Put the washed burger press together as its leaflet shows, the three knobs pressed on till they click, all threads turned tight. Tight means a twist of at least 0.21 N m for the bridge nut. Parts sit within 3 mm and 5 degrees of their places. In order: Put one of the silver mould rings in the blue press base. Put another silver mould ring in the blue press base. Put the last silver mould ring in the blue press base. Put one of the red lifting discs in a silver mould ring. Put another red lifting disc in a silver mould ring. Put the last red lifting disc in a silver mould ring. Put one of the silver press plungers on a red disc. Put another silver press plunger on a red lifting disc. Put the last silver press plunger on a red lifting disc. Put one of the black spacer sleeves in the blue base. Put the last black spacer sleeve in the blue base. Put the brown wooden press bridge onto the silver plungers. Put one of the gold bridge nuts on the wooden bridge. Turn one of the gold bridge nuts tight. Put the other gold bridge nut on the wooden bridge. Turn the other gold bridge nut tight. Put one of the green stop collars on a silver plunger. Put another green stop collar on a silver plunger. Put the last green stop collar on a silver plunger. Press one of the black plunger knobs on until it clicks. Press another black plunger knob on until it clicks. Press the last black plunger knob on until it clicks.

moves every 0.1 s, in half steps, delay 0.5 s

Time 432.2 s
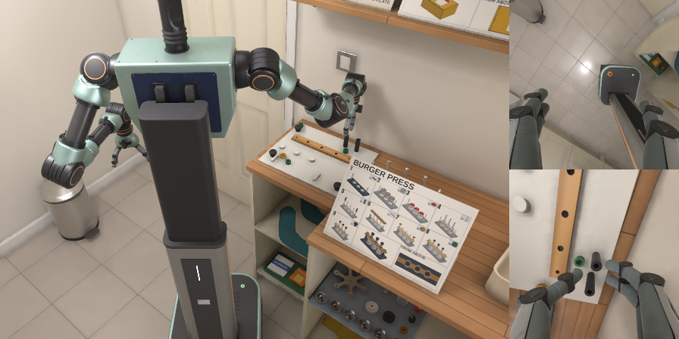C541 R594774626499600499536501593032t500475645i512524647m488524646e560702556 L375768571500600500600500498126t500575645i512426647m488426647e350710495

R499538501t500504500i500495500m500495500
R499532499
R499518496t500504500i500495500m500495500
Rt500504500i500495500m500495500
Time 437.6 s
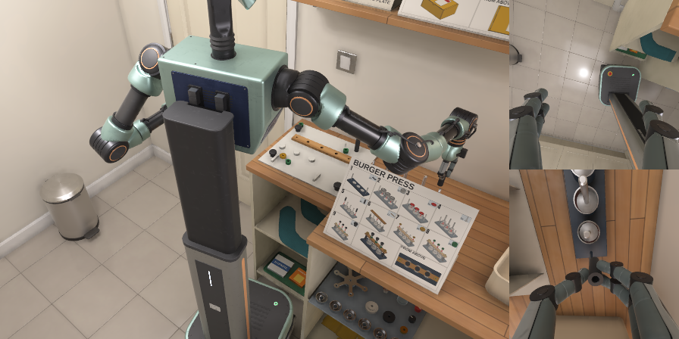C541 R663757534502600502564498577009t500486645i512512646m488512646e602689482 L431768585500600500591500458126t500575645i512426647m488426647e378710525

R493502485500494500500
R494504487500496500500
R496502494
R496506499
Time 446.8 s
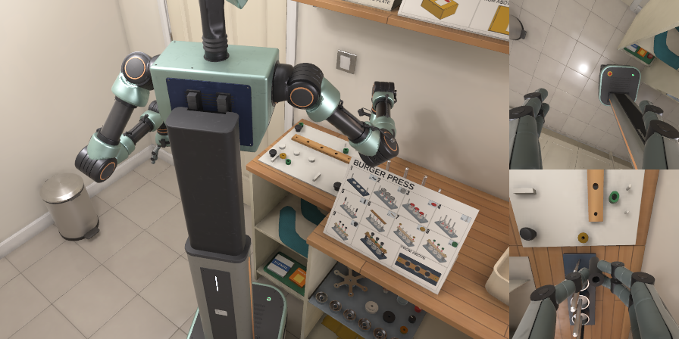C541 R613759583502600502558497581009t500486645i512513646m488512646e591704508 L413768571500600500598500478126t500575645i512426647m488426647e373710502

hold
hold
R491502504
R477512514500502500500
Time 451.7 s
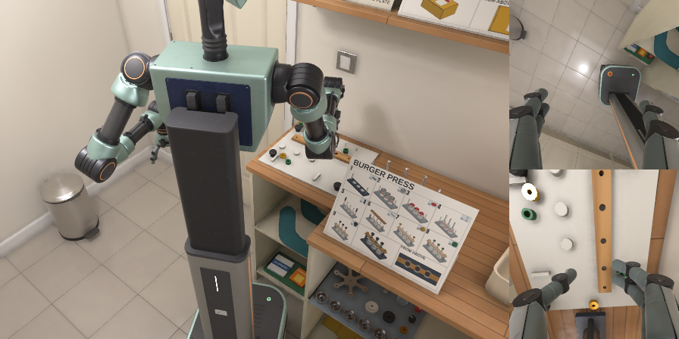C541 R570770614500600500561500579050t500466645i512533646m488533646e551722538 L412768572500600500598500478126t500575645i512426647m488426647e374710502

hold
hold
hold
hold
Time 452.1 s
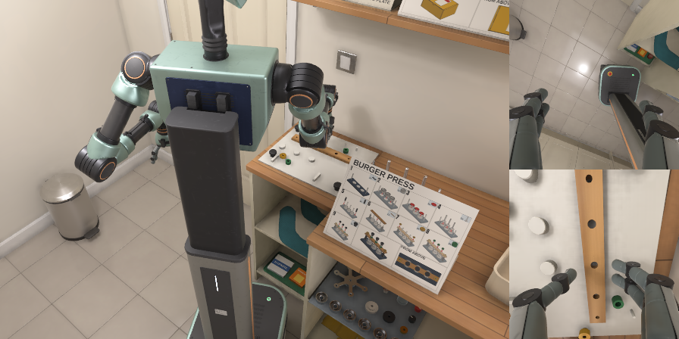C541 R567785622500600499561501579050t500466645i512533646m488533646e547719546 L412768572500600500598500478126t500575645i512426647m488426647e373710502

R502498497
hold
hold
hold
R499516497500498500500
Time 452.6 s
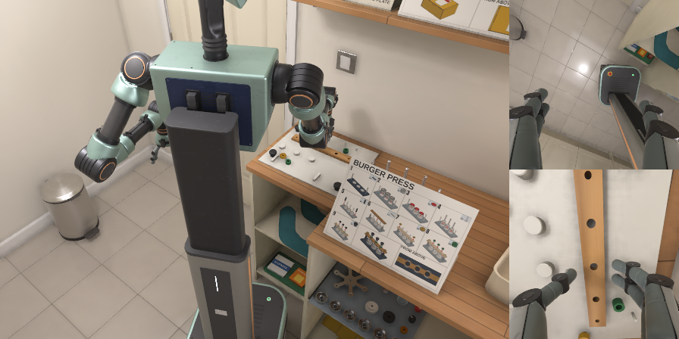C541 R567786622500600500561500579050t500466645i512533646m488533646e547719546 L412768572500600500598500478126t500575645i512426647m488426647e373710502

R500532496t500504500i500496500m500496500
R500534496t500505500i500495500m500495500
R501526498
R501516498t500505500i500495500m500495500
Rt500505500i500495500m500495500
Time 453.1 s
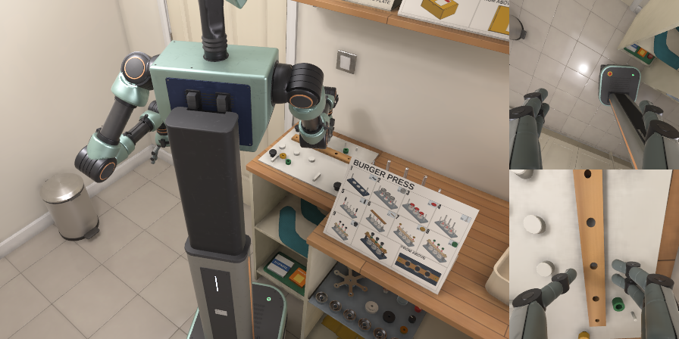C541 R568786622500600500561500579050t500466645i512533646m488533646e547719546 L412768572500600500598500478126t500575645i512426647m488426647e373710502

Rm500495500
Rt500505500i500496500m500495500
Rt500505500i500501500m500499500
Rt500505498i500497499m500497499
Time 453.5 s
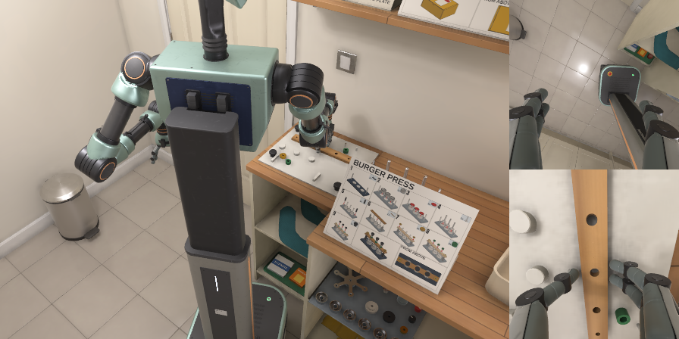C541 R568793622500600500560500580042t500470645i512529646m488529647e547718547 L412768572500600500598500478126t500575645i512426647m488426647e373710502

R499502497t500513495i500491497m500491497
R501502498500500500500t500521492i500484495m500484495
Rt500521492i500483495m500483495
Rt500520493
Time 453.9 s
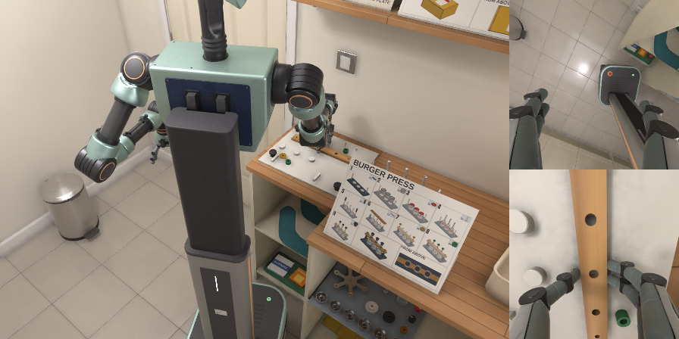C541 R568793622500600500560500580036t500472646i512526647m488526647e547718547 L412768571500600500598500478126t500575645i512426647m488426647e373710502

R499496494
R502474497
R513446501500496500500
R538430508500492500500
R560428510500490500500
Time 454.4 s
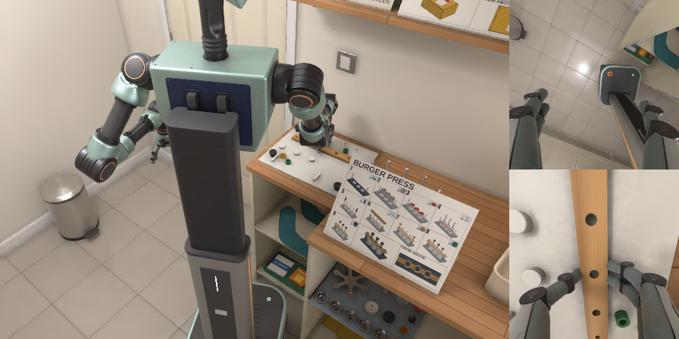C541 R568793622500600500560500580033t500475645i512525646m488525646e547718547 L412768572500600500598500478126t500575645i512426647m488426647e373710502

R574432502499488502500
R580440490499486502500
R582448469500486500500
R578456452500486500500
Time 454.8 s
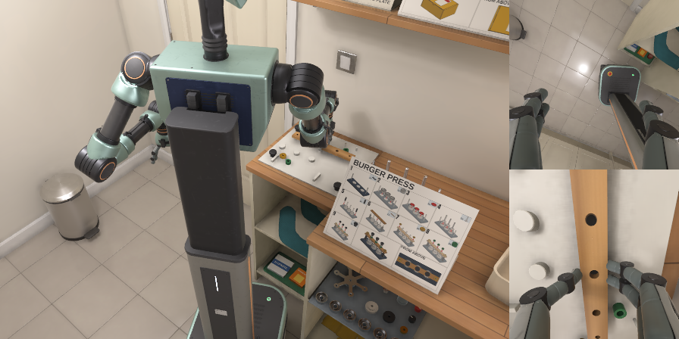C541 R569788622500600500559500580032t500475645i512525646m488524646e548718546 L412768572500600500598500478126t500575645i512426647m488426647e373710502

R574462440500484500500
R570466435500484500500
R569468433500486500500
R571466434500488500500
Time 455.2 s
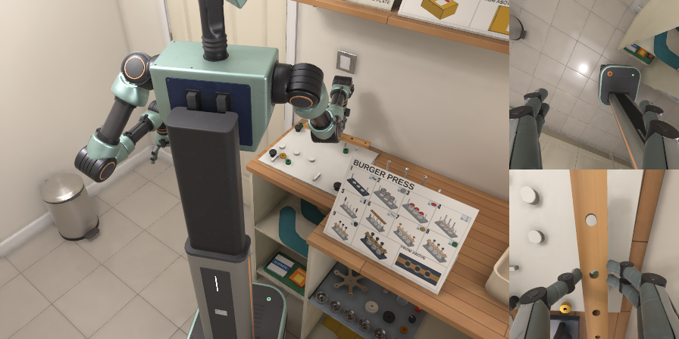C541 R584774623500600500552501586032t500475645i512525646m488524646e559714547 L412768572500600500598500478126t500575645i512426647m488426647e373710502

R560470443500492500500
R550476451500494500500
R526486471
hold
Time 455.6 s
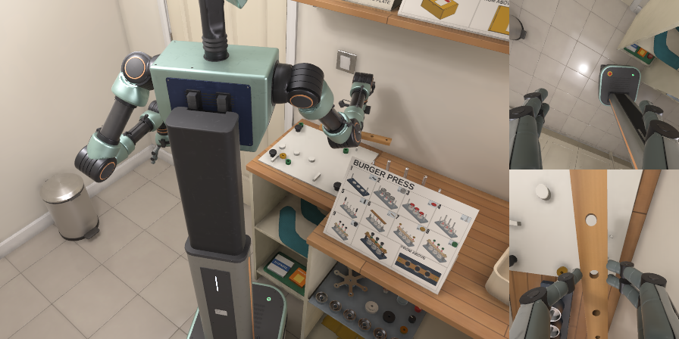C541 R599766612500600500543500590032t500475645i512525646m488524646e572713537 L413768571500600500598500478126t500575645i512426647m488426647e373710502

hold
hold
hold
hold
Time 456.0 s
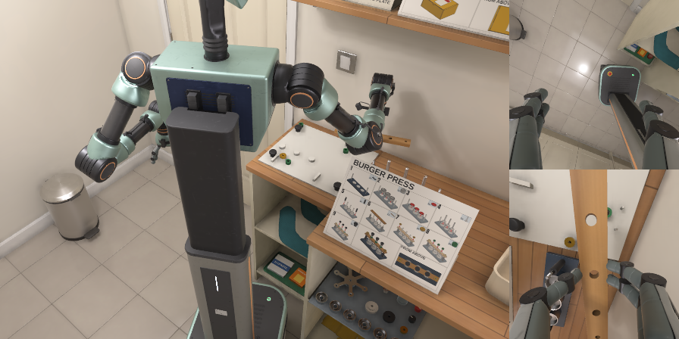C541 R613760599500600500535500594032t500475645i512524646m488524646e585708524 L413768571500600500598500478126t500575645i512426647m488426647e373710502

hold
hold
R498496496
hold
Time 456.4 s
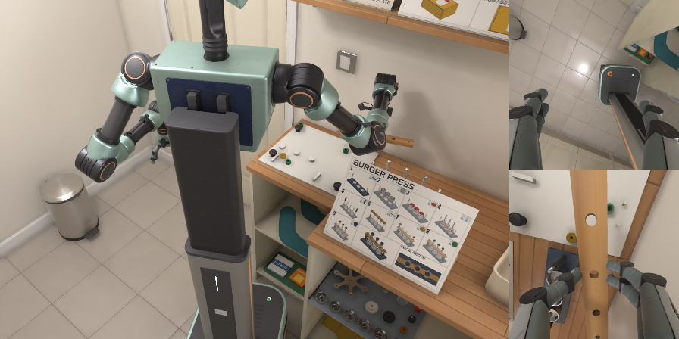C541 R615759597500600500534500594032t500475645i512525646m488524646e586707523 L412768572500600500598500478126t500575645i512426647m488426647e373710502

hold
R498498499
B499500496
B498502483
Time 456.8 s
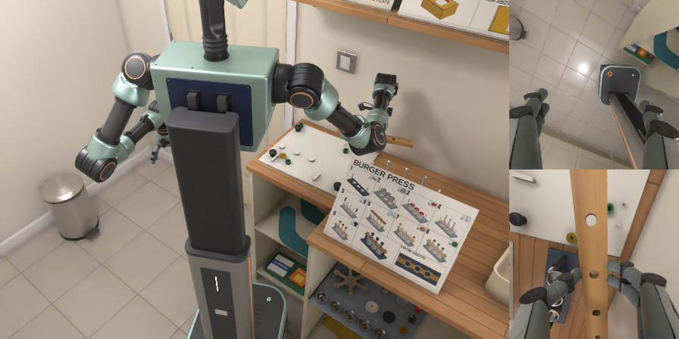C541 R616759597500600500534500594032t500475645i512525646m488524646e586707523 L413768571500600500598500478126t500575645i512426647m488426647e373710502

B495504466
B493506452
B491507441
B491508437
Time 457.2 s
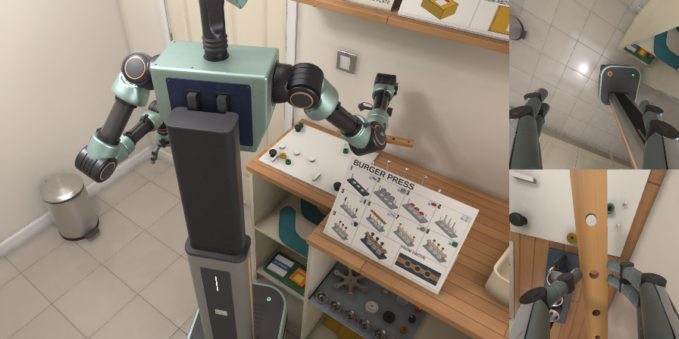C541 R615759597500600500534500594032t500475645i512525646m488524646e586707523 L413768572500600500598500478126t500575645i512426647m488426647e373710502

B491508439
B493507445
B494505458
B497503475
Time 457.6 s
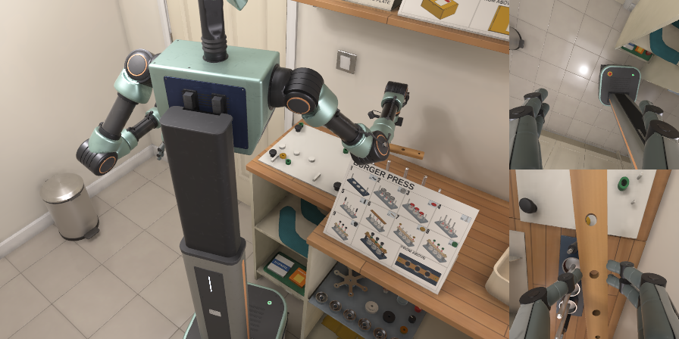C541 R622759582500600500543500590032t500475645i512525646m488524646e585707511 L417768575500600500595500469126t500575645i512426647m488426647e372710509

hold
hold
hold
hold
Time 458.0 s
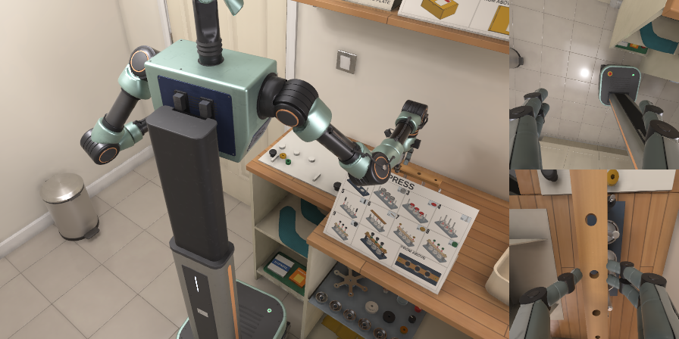C541 R629759546500600500560500580032t500475645i512524646m488524646e580707487 L428768581500600500587500451126t500575645i512426647m488426647e370710525

hold
hold
hold
hold
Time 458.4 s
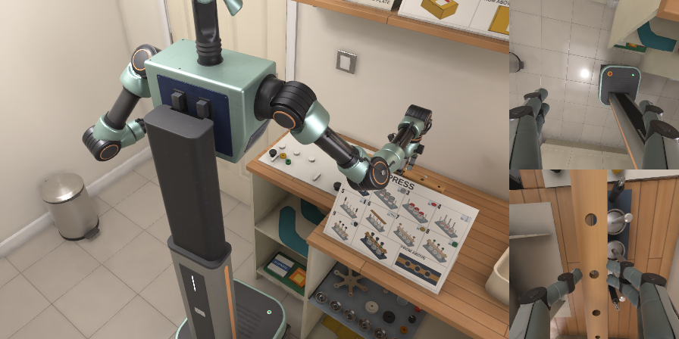C541 R630759542500600500562500578032t500475645i512525646m488524646e579707482 L429768582500600500586500449126t500575645i512426647m488426647e370710528

hold
R517490523
R532484545
R533498550
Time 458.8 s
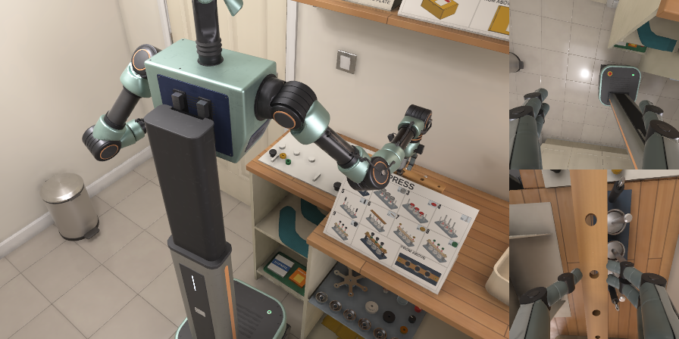C541 R630759542500600500562500578032t500475645i512525646m488524646e579707482 L429768582500600500586500449126t500575645i512426647m488426647e370710528

R527514540500498498500
R513514520
R501506502
R497508495
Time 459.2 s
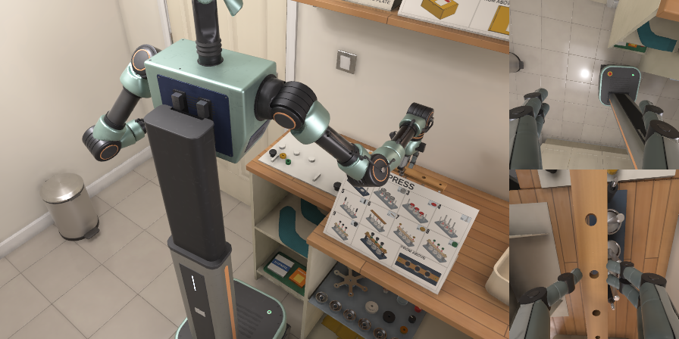C541 R632758544500600500562500578032t500475645i512524646m488524646e579707485 L429768582500600500586500449126t500575645i512426647m488426647e370710528

R497514497
R498520500
R498518500
R498510500
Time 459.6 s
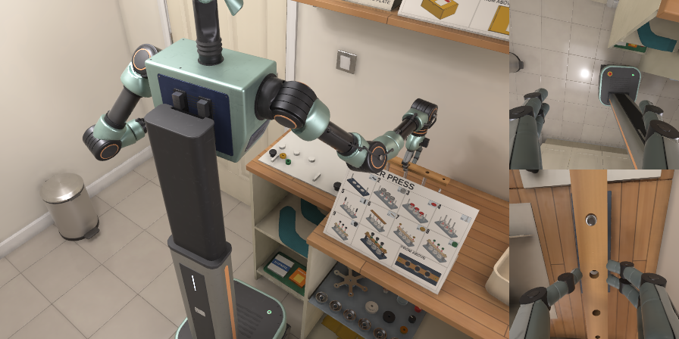C541 R638760553500600500562500579032t500475645i512524646m488524646e580704498 L429768582500600500586500449126t500575645i512426647m488426647e370710528

hold
hold
hold
R499504498
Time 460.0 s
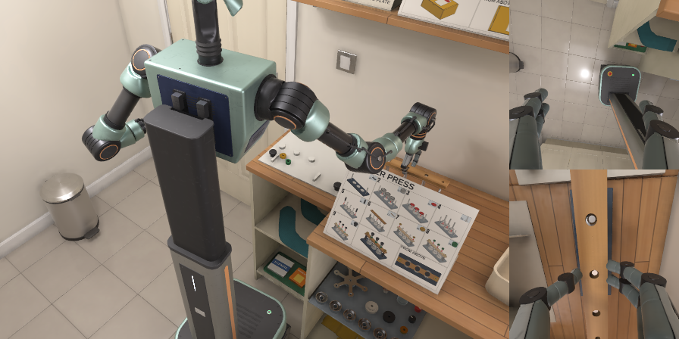C541 R638764552500600500562500579032t500475645i512525646m488524646e579705498 L429768582500600500586500449126t500575645i512426647m488426647e370710528

R499510498500500498500
R498514500
R497516497
R497514497
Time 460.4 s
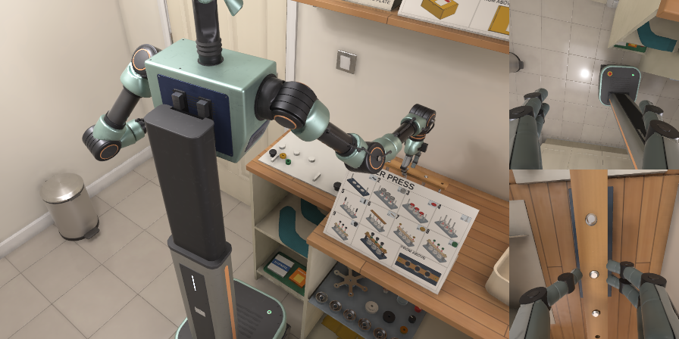C541 R638765552500600500562500579032t500475645i512525646m488524646e579705498 L429768582500600500586500449126t500575645i512426647m488426647e370710528

R499512498
R498506500
hold
hold
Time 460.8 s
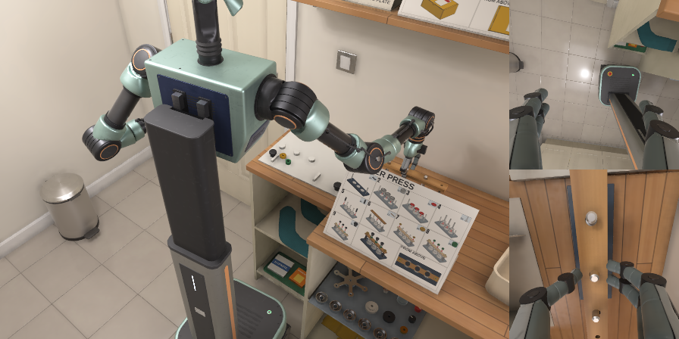C541 R638768552501600500562499579032t500475645i512525646m488524646e578706498 L429768582500600500586500449126t500575645i512426647m488426647e370710528

hold
hold
R499516498
R499532498t500515496i500488497m500487497
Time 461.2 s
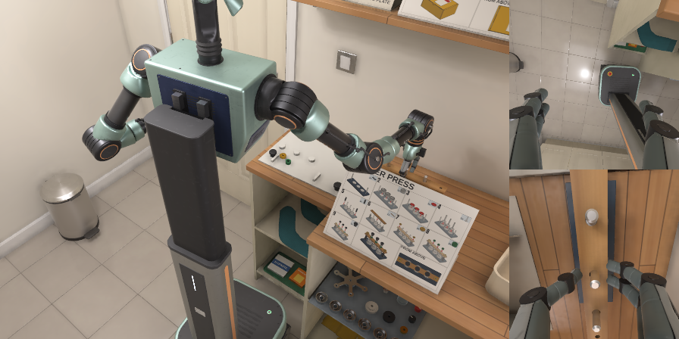C541 R638771552501600500562499579032t500475645i512525646m488524646e578706499 L429768582500600500586500449126t500575645i512426647m488426647e370710528

R498520500t500505499i500496499m500496499
Rt500499500i500501500m500501500
Rt500498500i500502500m500502500
Rt500497500i500503500m500503500
Rt500497500i500504500m500504500
